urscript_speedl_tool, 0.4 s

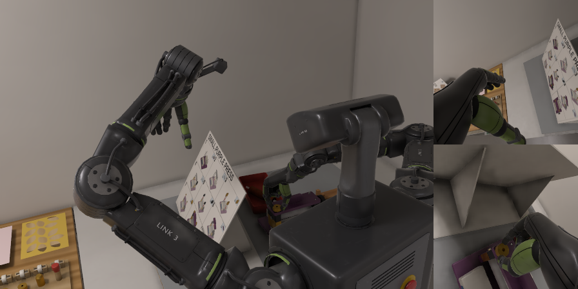R 123 774 1114, -1 100 -1, -84 0 54, 8, tips 11 30 124, 16 64 125, 6 43 66, -10 40 59, -21 40 53. L -132 442 949, 0 100 0, 57 0 -82, 96, tips 15 12 123, 21 -106 124, 4 -106 125, -13 -107 122, -28 -104 102. Base. Camera 912, -3 45 89, 100 8 0

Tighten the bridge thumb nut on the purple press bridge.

speedl(in_tool([0.000, -0.001, 0.000, -0.01, 0.01, 0.90]), a=5) # right
rq_move(255) # right
set_thumb([0.008, 0.003, -0.002]) # right
set_index([0.000, 0.003, 0.002]) # right
set_middle([0.000, 0.003, -0.008]) # right
set_ring([0.000, 0.002, -0.003]) # right
set_little([-0.001, 0.002, -0.003]) # right
speedl(in_tool([-0.001, -0.001, 0.000, 0.00, 0.00, 0.00]), a=5) # left
rq_move(0) # left
set_thumb([0.000, 0.000, 0.000]) # left
set_index([0.000, 0.000, 0.000]) # left
set_middle([0.000, 0.000, 0.000]) # left
set_ring([0.000, 0.000, 0.000]) # left
set_little([0.000, 0.000, 0.000]) # left
set_base([0.000, 0.000, 0.000])
